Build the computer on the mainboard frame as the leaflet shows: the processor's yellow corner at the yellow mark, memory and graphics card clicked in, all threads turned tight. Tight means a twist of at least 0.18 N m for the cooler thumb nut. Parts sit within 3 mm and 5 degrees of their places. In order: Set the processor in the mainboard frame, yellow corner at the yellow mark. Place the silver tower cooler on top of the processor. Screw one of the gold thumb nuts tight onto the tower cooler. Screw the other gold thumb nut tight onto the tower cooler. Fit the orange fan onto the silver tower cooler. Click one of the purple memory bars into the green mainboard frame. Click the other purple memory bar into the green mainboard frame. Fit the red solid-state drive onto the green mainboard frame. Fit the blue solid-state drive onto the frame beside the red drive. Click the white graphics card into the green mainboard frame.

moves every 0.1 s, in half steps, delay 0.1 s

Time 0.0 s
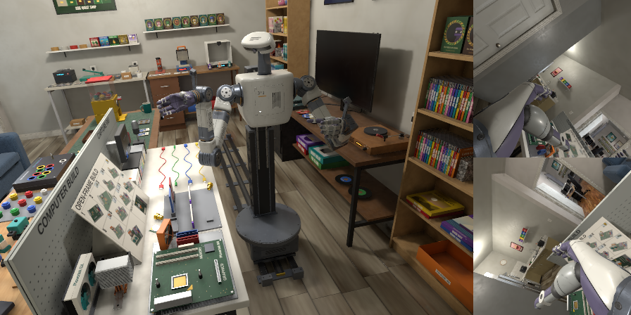C525 R434568531511487401401511488096t515488623i521606624m504606625r487607622l472604602e454655585 L568596518403483482478519596096t515512623i521394624m504394625r487393622l472396602e619658617

hold
Rm500498500
Ri498500500m500481499r500489501l500498501
Ri496500500m500456485r500458494l502476507
Ri495500500m502444462r502436467l506446496
Rm502457456r503448447l507438468
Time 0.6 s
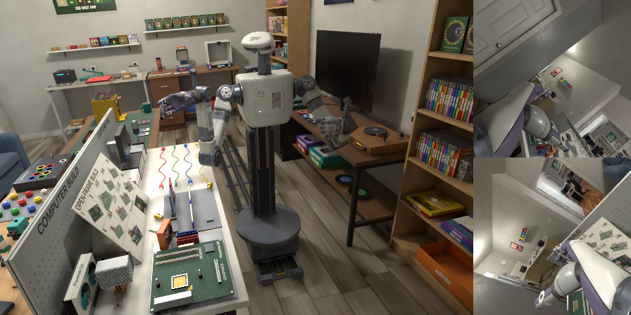C525 R434568531511487401401511488081t515488623i518606624m504563611r488565615l474579609e454655585 L568596518403483482479519596096t515512623i521394624m504394625r487393622l472396602e619658617

Ri498500500m502481468r502476454l504461454
Rm501495486r501496475l502487462
Rm500499493r500500493l500501483
Rt500501500i499499500m500500495r500500496l501500495
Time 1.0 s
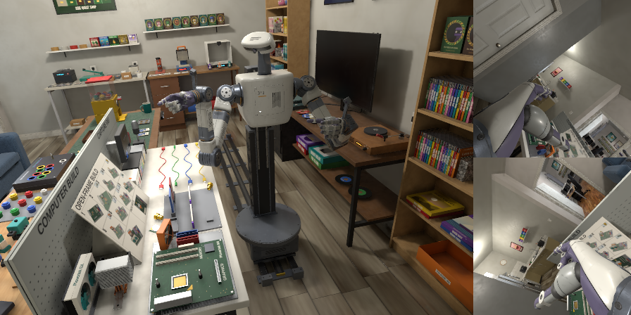C525 R434568531511487401401511488072t515488623i516605624m506543578r490540568l478539562e454655585 L568596518403483482479519596096t515512623i521394624m504394625r487393622l472396602e619658617

R497512495t500511501i499489501l501500498
R490530486504498501500t500512501r500500499
R482554476513492501500t500514499i500485496l500500499
R473572465521484503500t500512494i500487489
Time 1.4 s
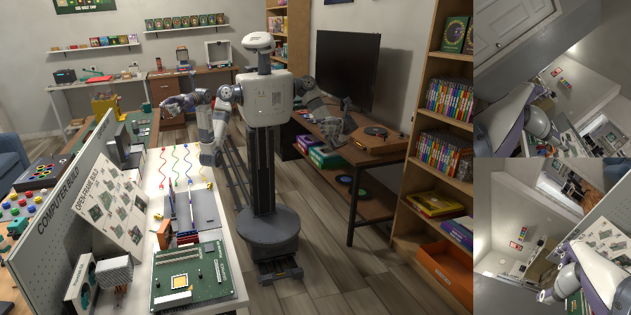C525 R432574528513491401402511486053t515500624i515592624m506544574r490540566l479539560e454659589 L568596518403483482479519596096t515512623i521394624m504394625r487393622l472396602e619658617

R467584459532478506500t500513486i501486483e460518547
R464590455544472510500t500511485i501489487e440504541
R464592453548468513500t501511488i502490493e432492533
R464592453549466517500t501505494i501497498
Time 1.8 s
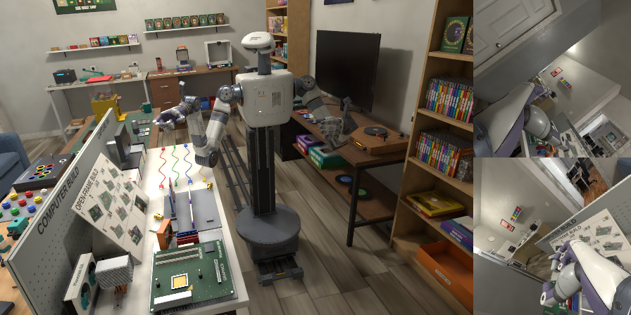C525 R427590521528514405404511473031t516514610i516577608m506544574r490540566l479539560e447661596 L568596518403483482479519596096t515512623i521394624m504394625r487393622l472396602e619658617

R465592451548466519500i500497500
R465592451547464524500t500501499i500499500
R467592450545466526500t500505499i501495499m500500498r500500499l500500499
R467592450544466528500t500504500i500499500m501500500r500501500l501500500
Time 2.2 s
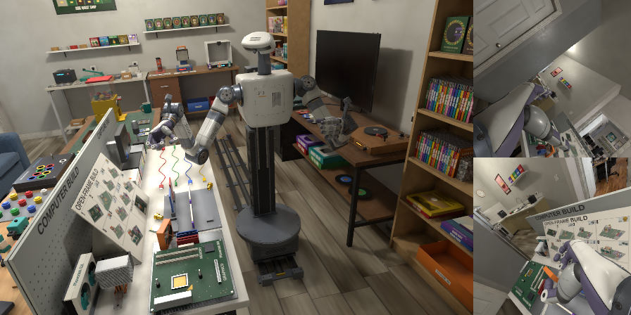C525 R420613510546552428413509451024t516519606i517572608m506544574r490540566l478539560e432656601 L568596518403483482479519596096t515512623i521394624m504394625r487393622l472396602e619658617

R469594448543466531500t500505499i500495498m500500499r500500499l500500499
R471592447539466534500t500499500i499501500m500500501r500500501l501500500
R473594449538468536500t500502499i500497499m500500499r500500499l500500499
R476596450536468539500t500499501i499503501m500500501r500500501l500500501
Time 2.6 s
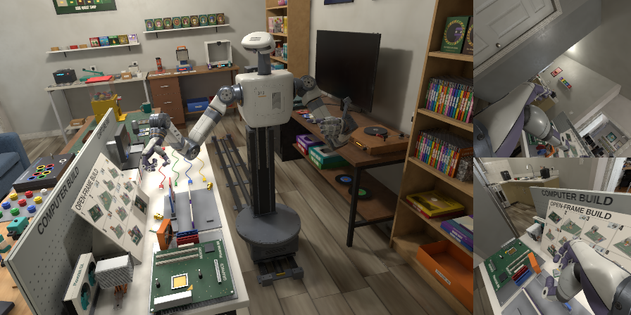C525 R414633501545579458425507434020t516522606i517570607m506544574r490540566l479539559e422647600 L568596518403483482478519596096t515512623i521394624m504394625r487393622l472396602e619658617

R478596452532466539500
R478598452529466542500
R480602453525466545500i500501500
R481602455524466548500
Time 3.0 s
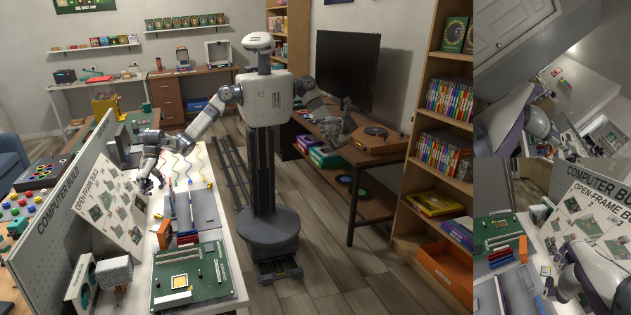C525 R408654493526595486441504419021t516522607i517572608m506544574r490540566l478539560e420640595 L568596518403483482478519596096t515512623i521394624m504394625r487393622l472396602e619658617

R486602460519470543500
R490598467515476535500
R494586477508484525500
R496566484504490516500
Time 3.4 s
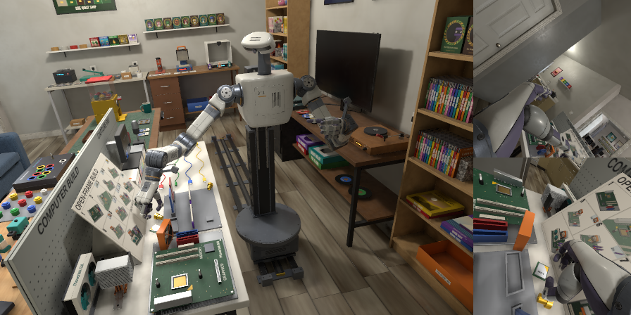C525 R404674487503600500456501410021t516522607i517572607m506544574r490540566l478539560e424640590 L568596518403483482478519596096t515512623i521394624m504394625r487393622l472396602e619658617

R500542492
hold
hold
hold
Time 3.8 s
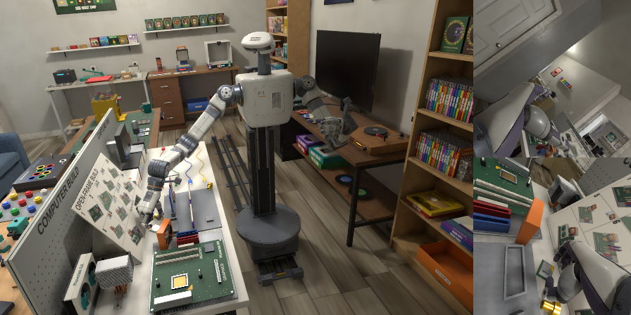C525 R404679486500600500458501409021t516522607i517572607m506544574r490540566l478539560e425641590 L568596518403483482479519596096t515512623i521394624m504394625r487393622l472396602e619658617

hold
R501512498499498502500
R501524496497496503500
R501528498
R500524500
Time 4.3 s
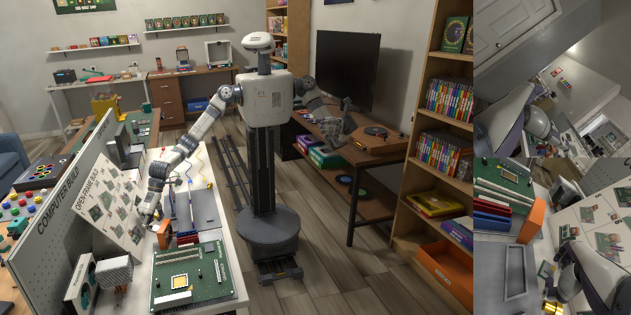C525 R404682486499600499459499409021t516522607i517572607m506544574r490540566l478539560e426642590 L568596518403483482479519596096t515512623i521394624m504394625r487393622l472396602e619658617

R500520500
R500518500
hold
R500504500
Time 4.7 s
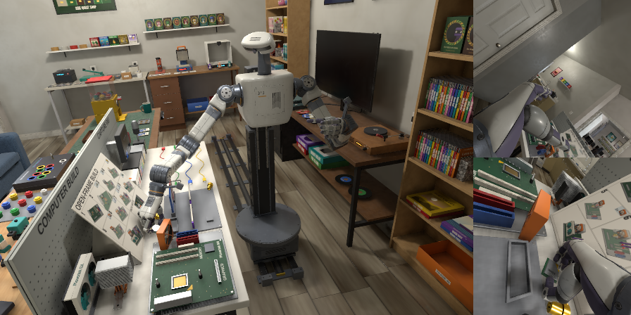C525 R404685486499600499459498409021t516522606i517572607m506544574r490540566l478539560e426643590 L568596518403483482479519596096t515512623i521394624m504394625r487393622l472396602e619658617

hold
Rt501499500
hold
R500502500
R500498500
R500496500t501505500i500495500
hold
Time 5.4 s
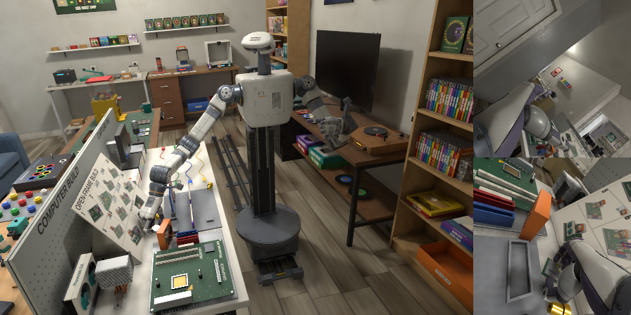C525 R404685486499600499459499409020t517522606i517571607m506544574r490540566l478539560e426643590 L568596518403483482479519596096t515512623i521394624m504394625r487393622l472396602e619658617

hold
Rt500499500i500499500
Rt500501499i501497499m500500499r500500498l501500499
Rt500502499m500500497r500500497l501500497
Rt500504499i501496499
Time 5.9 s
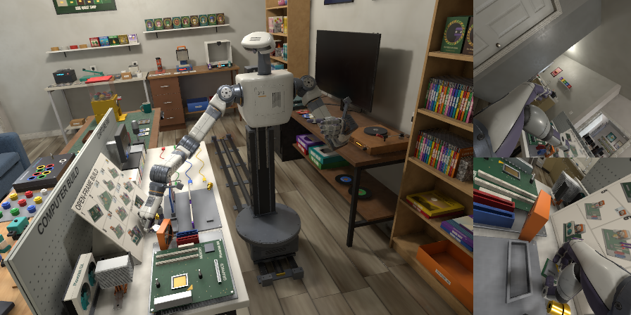C525 R404685486499600499459499409017t517524606i517568608m506544573r490540565l479539559e426643590 L568596518403483482479519596096t515512623i521394624m504394625r487393622l472396602e619658617

Ri500495499m500500497r500500497l500500497
Rt500505498i500495498m500500497r500500497l500500497
Rt500506498i500494498m500500497r500500497
Rt500507498i501493497m500500497r500500497l501501498
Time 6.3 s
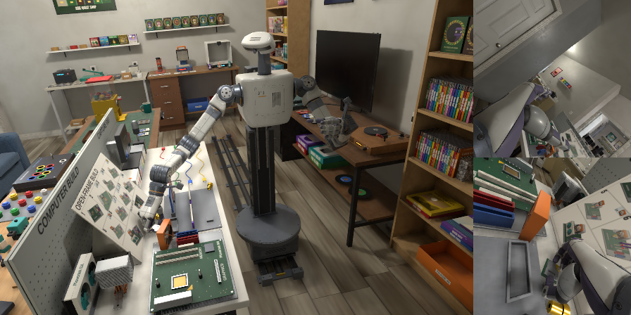C525 R404685486499600499459499409017t517524607i517568608m506544569r490540561l479539555e426643590 L568596518403483482479519596096t515512623i521394624m504394625r487393622l472396602e619658617

R500500500m500500497r500500497l501501498
R500492500
R500480500m500500497r500501498l500501498
R500466500500496500500
R502456501500490500500m500500497r500501498l500501498
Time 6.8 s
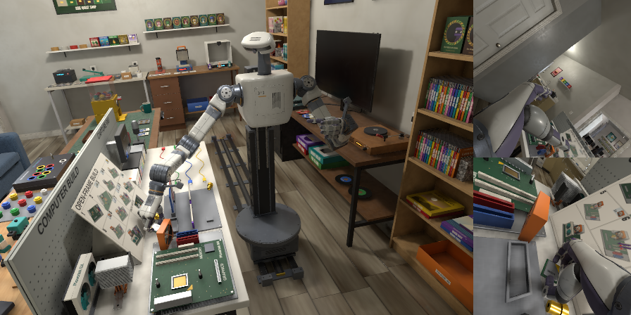C525 R404683486499600499459499409017t517524607i517568608m506544566r490540559l479540553e426642590 L568596518403483482479519596096t515512623i521394624m504394625r487393622l472396602e619658617

R507442502500476500500
R512428505500460500500
R519424510500448498500m500501499r499501499l500501499
R530430513501440498500
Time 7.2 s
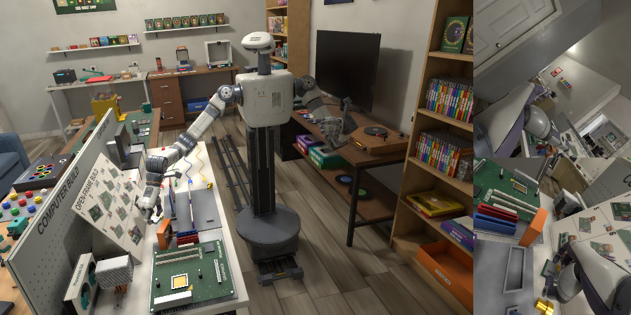C525 R405672486499600499474499403017t517524607i517568608m506544563r491541557l479541551e422639591 L568596518403483482479519596096t515512623i521394624m504394625r487393622l472396602e619658617

R541440517502438500500
R550448519500436500500r500502500
R559462523500436500500
R564472526500436498500
